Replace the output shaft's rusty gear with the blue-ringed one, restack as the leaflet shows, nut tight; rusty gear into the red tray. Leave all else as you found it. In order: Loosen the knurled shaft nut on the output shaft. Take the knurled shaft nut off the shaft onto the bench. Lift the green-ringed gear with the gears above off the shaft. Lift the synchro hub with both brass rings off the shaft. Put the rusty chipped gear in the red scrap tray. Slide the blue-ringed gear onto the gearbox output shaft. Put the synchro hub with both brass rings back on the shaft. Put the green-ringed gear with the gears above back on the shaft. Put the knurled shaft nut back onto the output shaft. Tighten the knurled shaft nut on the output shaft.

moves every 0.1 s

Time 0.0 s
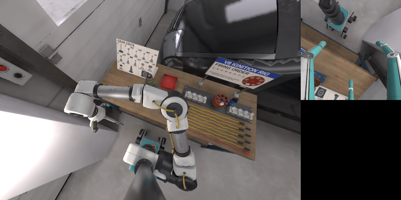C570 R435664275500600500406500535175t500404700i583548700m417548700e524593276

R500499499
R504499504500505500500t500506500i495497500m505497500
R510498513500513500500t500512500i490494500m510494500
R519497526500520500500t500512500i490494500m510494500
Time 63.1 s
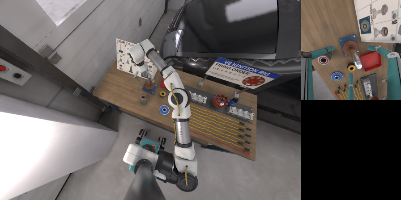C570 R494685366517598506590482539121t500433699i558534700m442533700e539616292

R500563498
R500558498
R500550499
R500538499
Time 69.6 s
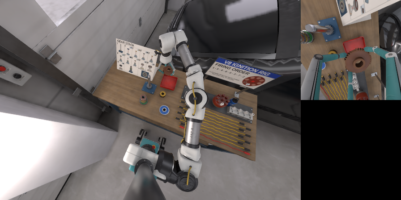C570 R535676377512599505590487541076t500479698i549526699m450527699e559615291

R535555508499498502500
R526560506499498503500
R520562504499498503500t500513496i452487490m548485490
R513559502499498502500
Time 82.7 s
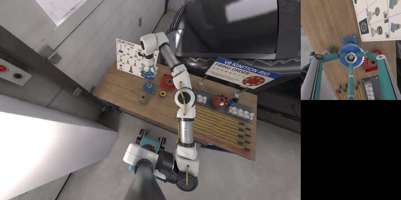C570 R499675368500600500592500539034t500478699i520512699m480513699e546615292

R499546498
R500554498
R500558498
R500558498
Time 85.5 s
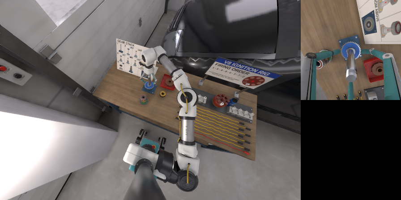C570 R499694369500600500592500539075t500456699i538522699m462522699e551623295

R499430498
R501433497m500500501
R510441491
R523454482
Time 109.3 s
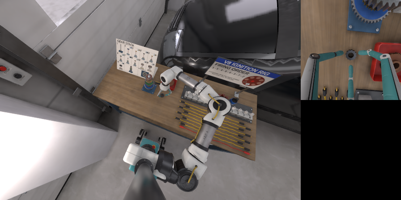C570 R531721347500600500572500569056t500466699i530517699m470517699e591628285

R499507499
R499515499
R499519499
R498517499t500502500i498499500m502499500
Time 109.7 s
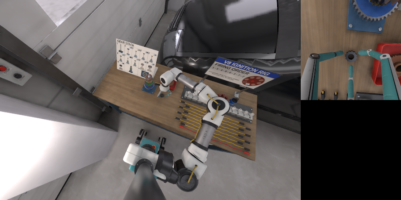C570 R531726347500600500572500569056t500466699i530517699m471517699e591630285

R499511499t500508500i493496500m506496500
R499506499t500512500i490494500m510495500
Rt500512500i490494500m510495500
Rt500502500i498499500m502499500
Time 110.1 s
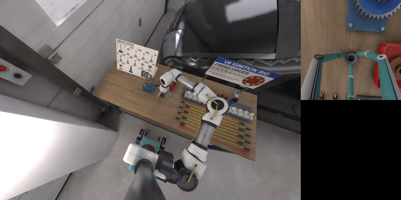C570 R531728347500600500572500569038t500476700i523513700m478513699e591631286

Rt500508497i489493496m510494497
Rt500516494i479487492m520488492
Rt500521492i472484489m527484489
Rt500521493
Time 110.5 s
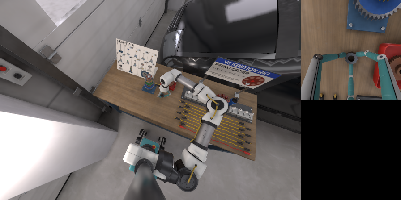C570 R531729347500600500572500569035t500477698i522513699m479512698e591632286

R499494499i473484489
R499485499t500512497i481488494m518489494
R498473500500496500500
R497460501500489500500
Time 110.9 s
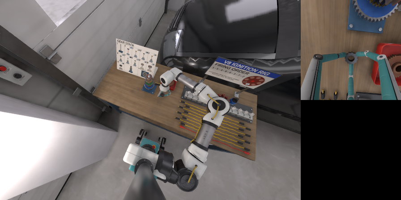C570 R531723347500600500570500571035t500477698i522512699m479512699e592630285

R495451502500483500500t500514496i479488493m519489493
R492446504500479500500t500517495i476486491m522487492e492479498
R489444505500478500500t500519494i474485489m525485490
R486443507500477500500t500520494i472484489m526484490
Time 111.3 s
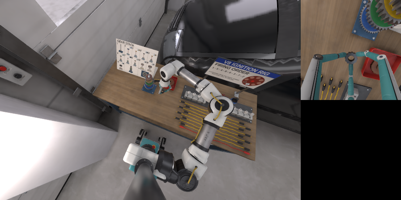C570 R529706349500600500552500586035t500477698i521512699m479512698e590623284

R484443509500477500500
R482444510500477499500i473484489m527485489
R480445512500477499500
R477447513500477499500
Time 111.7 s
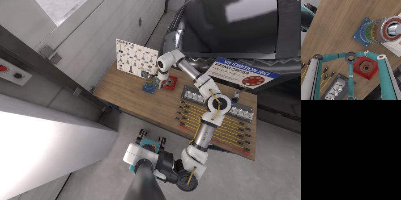C570 R524690352500600500530500595035t500477698i521513699m479512698e583617285

R475449516500477500500
R472452517500478500500
R468456520500478500500
R463461523500478500500
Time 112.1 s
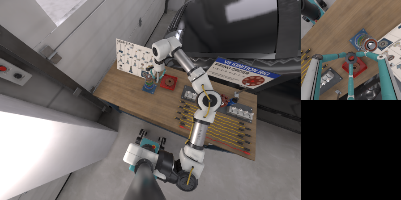C570 R514672359500600500501500600035t500477698i521512699m480512698e570613288

R460473525501479500500
R460488525501482500500
R466500521501488499500
R474507516
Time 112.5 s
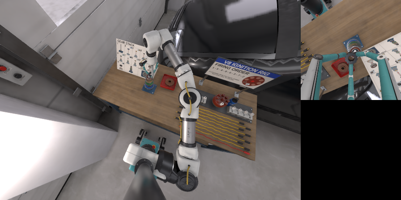C570 R502668367500600499482501598035t500477698i521512699m480512698e550615292

R483507510
R491505504501499500500
R497502501
hold
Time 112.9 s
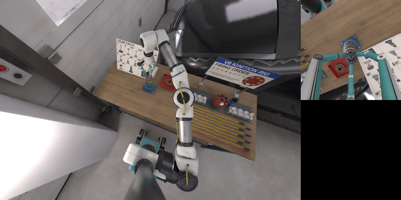C570 R499670369500600500480500598035t500477698i521512699m480512698e544618293

hold
hold
R500503498500508500500
R500506497500516500500
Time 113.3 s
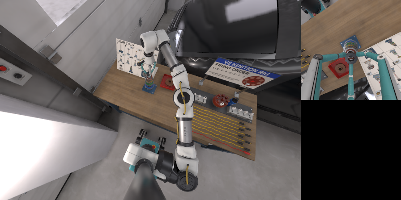C570 R499670369500600500485500599035t500477698i521512699m480512698e544618293

R500509497500521500500
R500509498500523500500
R499508498500524500500
R499507499500524500500
